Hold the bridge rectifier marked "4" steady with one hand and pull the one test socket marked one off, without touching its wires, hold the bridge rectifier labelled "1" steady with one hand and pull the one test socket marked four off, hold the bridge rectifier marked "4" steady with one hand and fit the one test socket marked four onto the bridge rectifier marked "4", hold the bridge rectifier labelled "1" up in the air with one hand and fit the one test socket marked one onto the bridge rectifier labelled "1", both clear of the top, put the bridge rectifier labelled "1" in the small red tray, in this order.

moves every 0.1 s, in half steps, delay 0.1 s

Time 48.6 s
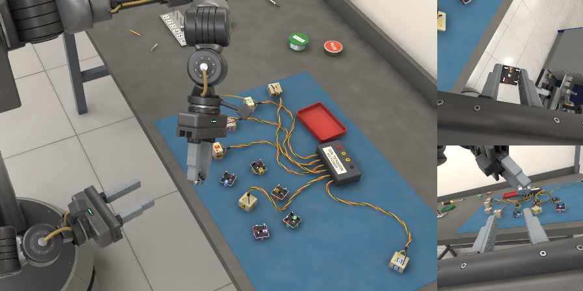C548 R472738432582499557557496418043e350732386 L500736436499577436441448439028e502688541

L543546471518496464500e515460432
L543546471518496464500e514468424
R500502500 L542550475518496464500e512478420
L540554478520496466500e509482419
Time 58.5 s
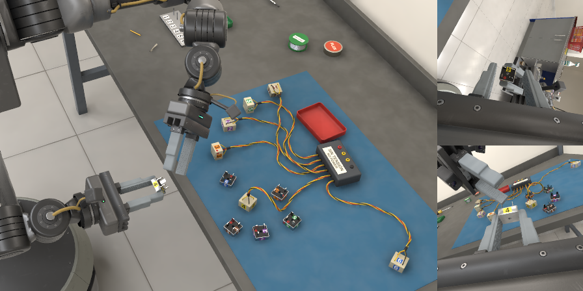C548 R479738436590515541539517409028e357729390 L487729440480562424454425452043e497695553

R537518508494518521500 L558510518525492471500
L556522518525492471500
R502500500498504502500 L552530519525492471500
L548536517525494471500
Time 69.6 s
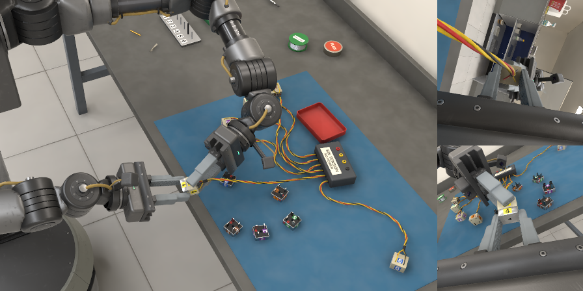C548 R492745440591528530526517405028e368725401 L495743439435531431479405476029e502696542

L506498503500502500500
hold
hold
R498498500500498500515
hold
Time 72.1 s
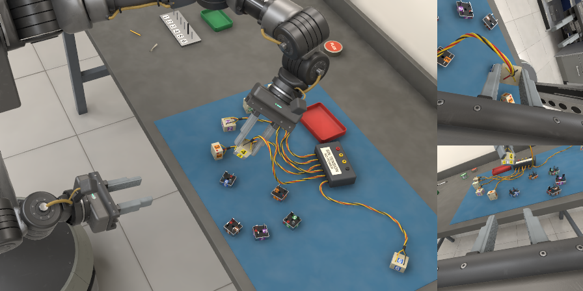C548 R471744438584526548548507413043e353725385 L523739461449573454414459531029e504678526

L524542516490520467500
L522542514490520467500
L522544514490520467500
L519546512491520469500
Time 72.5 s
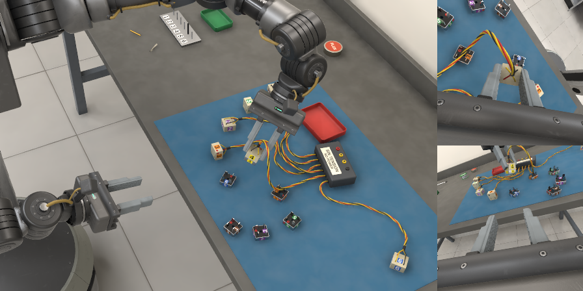C548 R471744438584526548548507413043e353725385 L528748464460580455413482546029e504681532

L517546510493518471500
L513542507496512480500e500526516
L507534505497506490500e499524506
L502522504e500518504
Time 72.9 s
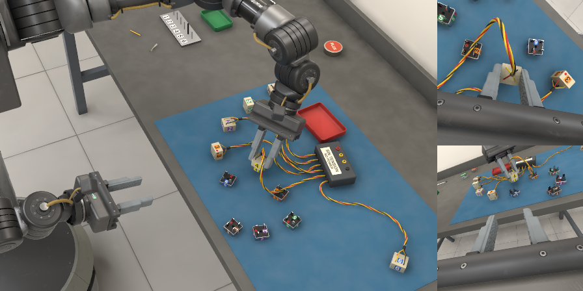C548 R471744438584526548548507413043e353725385 L531757466470584456417499556029e504686535

L500508500500500500515
hold
hold
hold
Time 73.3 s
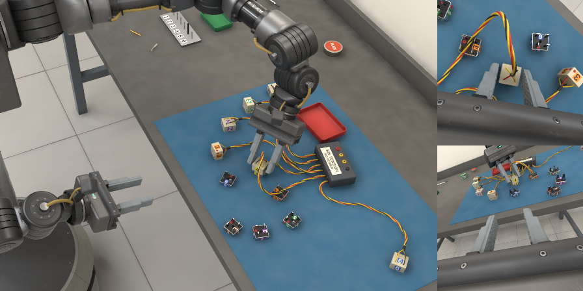C548 R471744438584526548548507413043e353725385 L532760466470584456417500556044e504687535

hold
L500500500
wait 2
R518504458493512493500 L519480526500494500500
R534506422489522489500 L533460547498486500500
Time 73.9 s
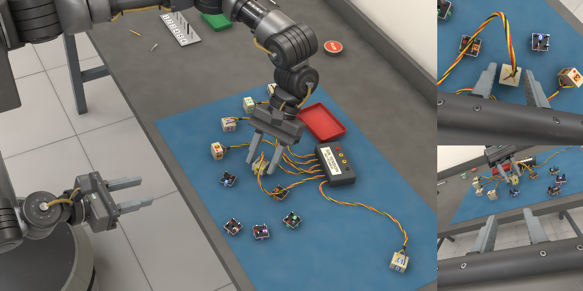C548 R473744435586525545546505411043e353726385 L533758468470585456416500555044e504687536

R525506437491518491500 L528446537498476498500
L511440511498468498500
L494440485498464500500
L485442469498462500500
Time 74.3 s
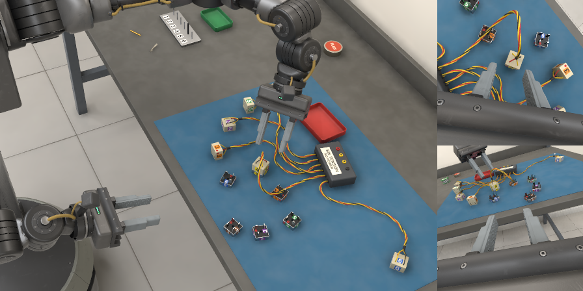C548 R476745427590523537539500408043e352726385 L536746472481584449407501536044e501689545

R500500498 L480448460498464500500
R500500498 L477450456498464500500
L477454456498464500500
L475454454498462500500
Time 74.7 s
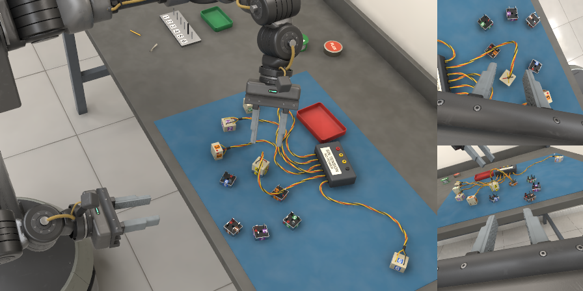C548 R476745427590523537539500408043e352726385 L532736463496583445400501510044e499691549

L473462453498462500500
L470472449496464500500
L468488445496464500500
L468502445498464500500
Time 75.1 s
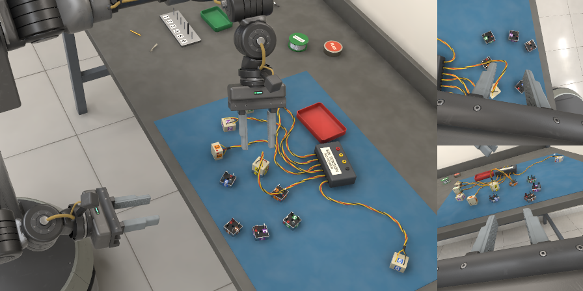C548 R476745427590523537539500408043e352726385 L526730452511582444402502483044e500689547

L468516447498462500500
L471526451498462500500
L471536455498462500500
L473542457496464500500e512470442
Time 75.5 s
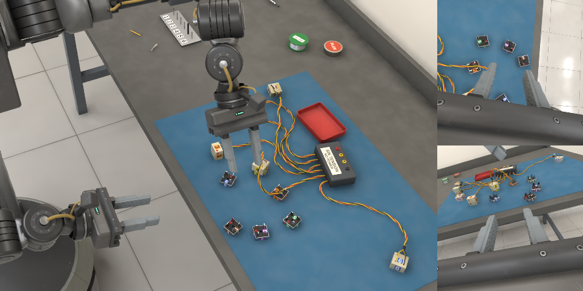C548 R476745427590523537538500408043e352726385 L520735442526582448410501456044e503683538

L475544458496464498500e511466432
L476544460498462498500
L476544462498462500500
L476540462498466500500
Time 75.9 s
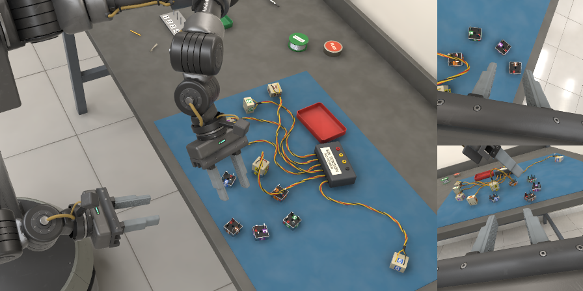C548 R476745427590523537539500408043e352726385 L515745433540580456425501434044e505677521

L486524477498480500500
L493508493
L498500502500498500500
hold
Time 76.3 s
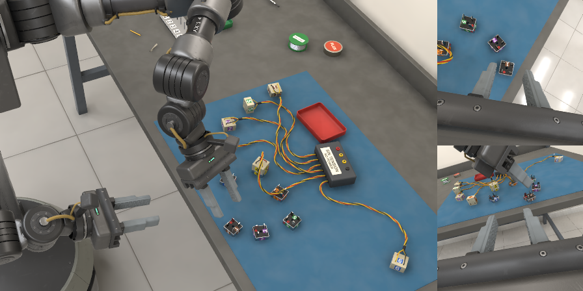C548 R476745427590523537539500408043e352726385 L513748430544580459432500427044e505675512

hold
L500500498
hold
L506514499
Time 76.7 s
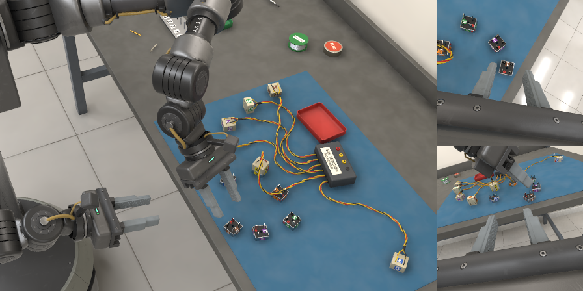C548 R476745426590523537538500408043e352726385 L513748430544580459432500427044e505675512

L511538493500502500500
L515552488
L515552488500502500500
L513542491
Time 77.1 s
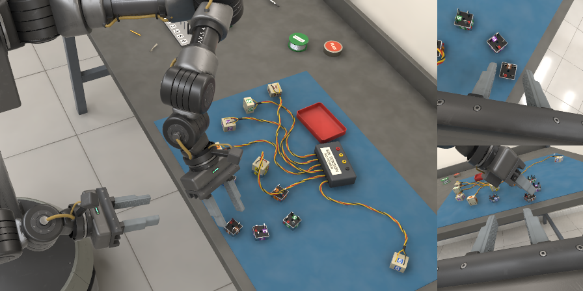C548 R476745426590523537538500408043e352726385 L516757428543580459431501428044e506680511

L509530493
L506518495
L502508498
L500502498
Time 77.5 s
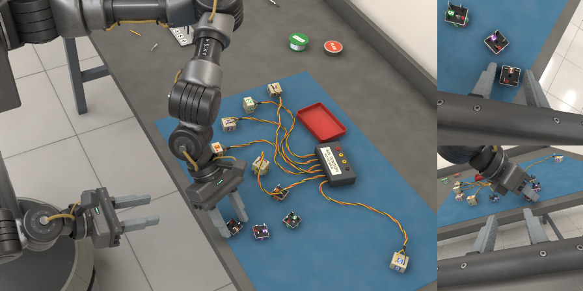C548 R476745427590523537539500408043e352726385 L518762427543580459431501428044e506682510

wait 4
L498498500
hold
hold
hold
L498500500500500500460
L498500500500500500460
L500500500500500500460
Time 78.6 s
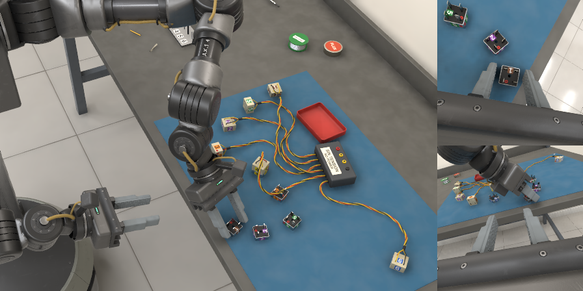C548 R476745426590523537539500408043e352726385 L517762427543580459431500428044e506682510

L500500500500500500461
hold
hold
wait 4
L490478499495504509500
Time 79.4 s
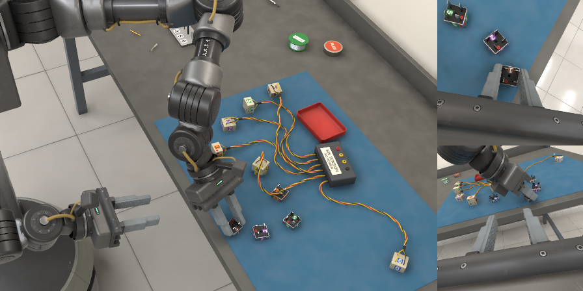C548 R476745427590523537539500408043e352726385 L517762427543580459431500428028e506682510

L480458500488510517500
L474454501484512524500
L472462501483512526500
L468470499481512528500
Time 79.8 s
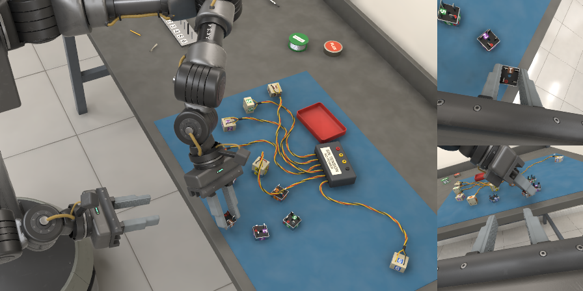C548 R476745427590523537539500408043e352726385 L512754427528581448427483434028e506683521

L464474500481514528500
L462476500481514526500
L460480502481514526500
L458482502479514528500
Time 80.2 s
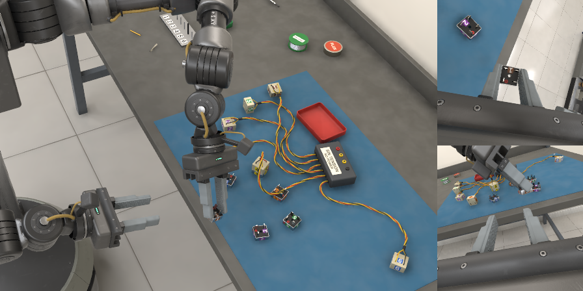C548 R476745427590523537539500408043e352726385 L505749427507576435427460445028e504687533

L456484503481514528500
L456486503481514528500
L456486503481514528500
L456486505481514528500
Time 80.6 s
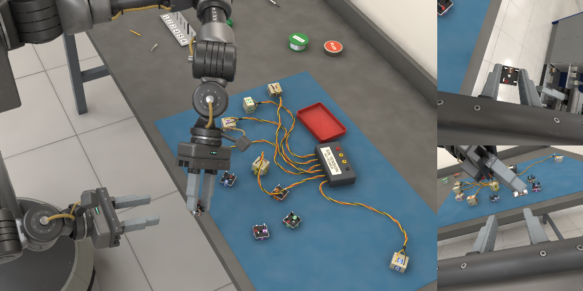C548 R476745426590523537539500408043e352726385 L495746427485565426432439459028e502691541

L456486505481514528500
L456486505481512528500
L460486504483512526500
L474492505488508517500
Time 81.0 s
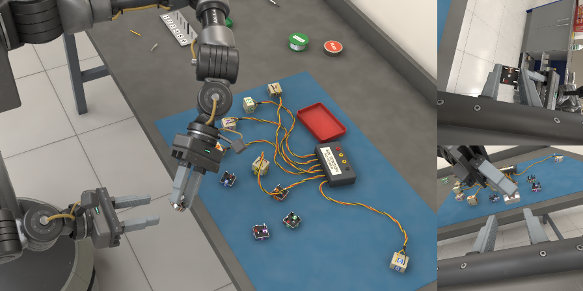C548 R476745427590523537539500408043e352726385 L486743428466550420443422475028e501694546

hold
L498498500
hold
R502500502500500500495
